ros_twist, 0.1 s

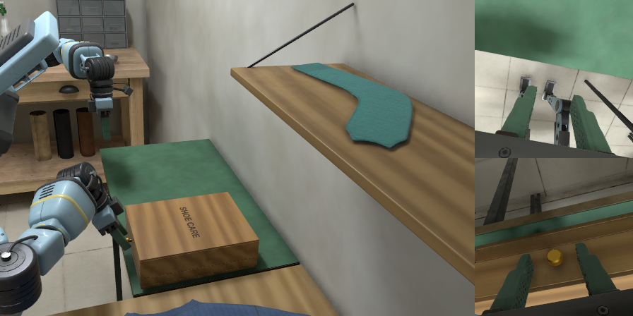R 453 -271 69, 46 -1 -89, 0 100 -1, 50. L 459 137 185, 1 -18 -98, 1 -98 18, 40. Base. Camera 351 -1276 799, 33 83 -44, 94 -34 6

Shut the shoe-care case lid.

right_twist: {linear: {x: -0.003, y: -0.006, z: 0.061}, angular: {x: 0.09, y: 0.22, z: 0.00}}
right_gripper: {position: 0.060}
left_twist: {linear: {x: 0.000, y: 0.000, z: 0.000}, angular: {x: 0.00, y: 0.00, z: 0.00}}
left_gripper: {position: 0.040}
cmd_vel: {linear: {x: 0.000, y: 0.000}, angular: {z: 0.00}}
